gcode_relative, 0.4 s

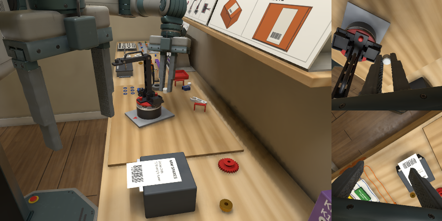R 423 -371 246, 0 0 -100, 59 80 0, 97. L 595 19 137, -12 -26 -96, 89 -45 1, 17. Camera 522 -689 433, 9 88 -47, 99 -10 0

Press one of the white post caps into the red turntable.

T2 G91 G1 X-3.8 Y29.3 Z-7.5 A0.3 B0.4 C-12.4 S7.5
